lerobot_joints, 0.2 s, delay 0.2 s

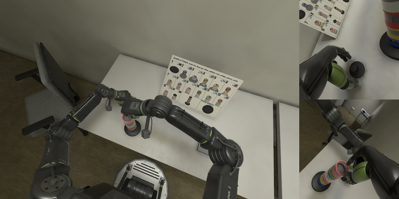R joints 76 10 -68 98 86 -64 -10, 384 151 274, -1 17 -99, -5 98 17, 6, tips 15 32 124, 16 62 125, 7 44 66, -10 41 59, -22 40 53. L joints 35 45 -35 83 78 -65 -43, 516 263 44, 0 0 -100, -54 84 0, 65, tips 15 -7 124, 24 -87 125, 6 -86 125, -10 -40 66, -21 -39 59. Torso joints 460. Base. Camera 224 -10 877, 41 15 -90, 35 -94 0
{"right_j1.pos": 76.5, "right_j2.pos": 10.4, "right_j3.pos": -68.3, "right_j4.pos": 98.1, "right_j5.pos": 86.2, "right_j6.pos": -64.2, "right_j7.pos": -10.0, "right_grip.pos": 6, "right_thumb_x.pos": 15.2, "right_thumb_y.pos": 32.1, "right_thumb_z.pos": 124.2, "right_index_x.pos": 15.7, "right_index_y.pos": 62.5, "right_index_z.pos": 125.0, "right_middle_x.pos": 6.7, "right_middle_y.pos": 43.5, "right_middle_z.pos": 65.9, "right_ring_x.pos": -9.8, "right_ring_y.pos": 41.0, "right_ring_z.pos": 58.9, "right_little_x.pos": -22.1, "right_little_y.pos": 40.2, "right_little_z.pos": 53.3, "left_j1.pos": 34.5, "left_j2.pos": 44.8, "left_j3.pos": -34.9, "left_j4.pos": 83.1, "left_j5.pos": 77.6, "left_j6.pos": -64.9, "left_j7.pos": -43.4, "left_grip.pos": 67, "left_thumb_x.pos": 15.0, "left_thumb_y.pos": -6.6, "left_thumb_z.pos": 124.4, "left_index_x.pos": 23.7, "left_index_y.pos": -86.5, "left_index_z.pos": 125.4, "left_middle_x.pos": 6.2, "left_middle_y.pos": -86.2, "left_middle_z.pos": 125.0, "left_ring_x.pos": -9.7, "left_ring_y.pos": -40.3, "left_ring_z.pos": 65.6, "left_little_x.pos": -21.0, "left_little_y.pos": -39.1, "left_little_z.pos": 59.4, "t1.pos": 459.7, "forward.pos": 0.0, "left.pos": 0.0, "turn_left.pos": 0.0}

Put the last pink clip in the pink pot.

{"right_j1.pos": 75.3, "right_j2.pos": 25.9, "right_j3.pos": -66.8, "right_j4.pos": 110.9, "right_j5.pos": 79.0, "right_j6.pos": -65.5, "right_j7.pos": 5.5, "right_grip.pos": 11, "right_thumb_x.pos": 15.2, "right_thumb_y.pos": 29.1, "right_thumb_z.pos": 124.2, "right_index_x.pos": 15.4, "right_index_y.pos": 64.6, "right_index_z.pos": 125.1, "right_middle_x.pos": 5.7, "right_middle_y.pos": 43.7, "right_middle_z.pos": 73.2, "right_ring_x.pos": -9.7, "right_ring_y.pos": 40.4, "right_ring_z.pos": 65.1, "right_little_x.pos": -21.4, "right_little_y.pos": 39.4, "right_little_z.pos": 58.8, "left_j1.pos": 34.5, "left_j2.pos": 44.8, "left_j3.pos": -34.8, "left_j4.pos": 83.0, "left_j5.pos": 77.7, "left_j6.pos": -64.9, "left_j7.pos": -43.6, "left_grip.pos": 67, "left_thumb_x.pos": 14.9, "left_thumb_y.pos": -6.0, "left_thumb_z.pos": 124.4, "left_index_x.pos": 23.8, "left_index_y.pos": -87.2, "left_index_z.pos": 125.4, "left_middle_x.pos": 6.1, "left_middle_y.pos": -86.0, "left_middle_z.pos": 125.0, "left_ring_x.pos": -9.7, "left_ring_y.pos": -40.3, "left_ring_z.pos": 65.3, "left_little_x.pos": -20.8, "left_little_y.pos": -39.2, "left_little_z.pos": 59.5, "t1.pos": 459.7, "forward.pos": 0.0, "left.pos": 0.1, "turn_left.pos": 0.0}
